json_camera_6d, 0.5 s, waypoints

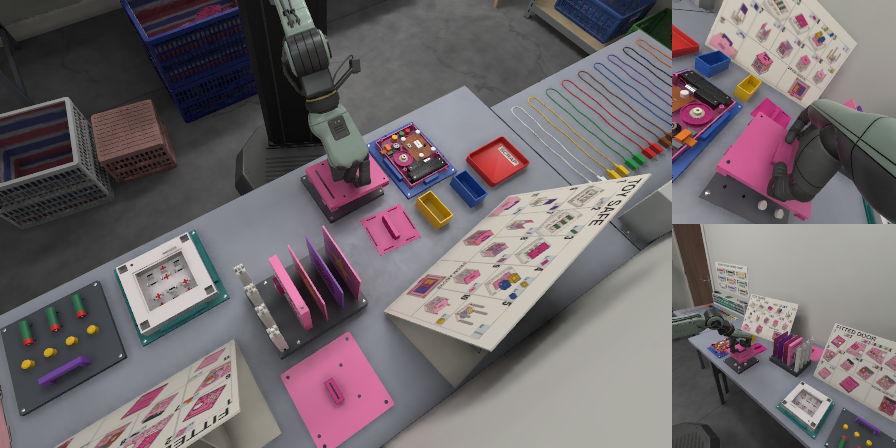R 24 -113 833, -2 46 89, 51 77 -39, 23, tips 22 27 129, 22 84 131, 8 54 76, -13 52 67. Base. Camera 770, 1 -45 -89
{"arm": {"position": [0.024, -0.113, 0.833], "rotation": [0.862, -0.443, 0.245, 0.506, 0.771, -0.387], "gripper": 0.023, "thumb": [0.022, 0.027, 0.129], "index": [0.022, 0.084, 0.131], "middle": [0.008, 0.054, 0.076], "ring": [-0.013, 0.052, 0.067]}, "base": [0.000, 0.000, 0.000]}

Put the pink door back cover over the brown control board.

{"arm": {"position": [0.085, -0.144, 0.847], "rotation": [0.441, -0.797, 0.412, 0.897, 0.396, -0.196], "gripper": 0.007, "thumb": [0.023, 0.034, 0.127], "index": [0.024, 0.075, 0.128], "middle": [0.008, 0.053, 0.077], "ring": [-0.013, 0.051, 0.068]}, "base": [0.000, 0.000, 0.000]}
